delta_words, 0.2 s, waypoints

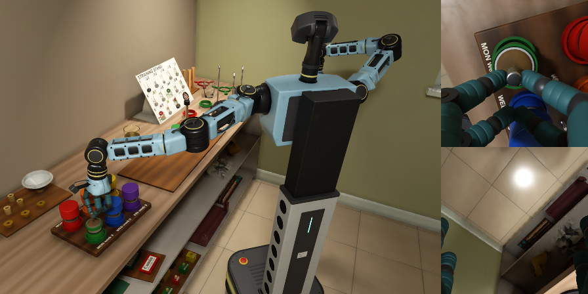R 502 642 1636, 0 100 0, -95 0 -30, 112, tips 19 -66 131, 19 66 131, -19 66 131, -19 -66 131. L -364 793 871, -9 99 -11, -73 1 68, 8, tips 19 11 130, 19 -13 130, -19 -6 128, -19 6 128. Base. Camera 927, 3 51 86, 100 -6 0

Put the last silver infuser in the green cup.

R right 0 L down 28 tipaway 0 close 8t500489495i500517492m500509495r500489495 B501500500
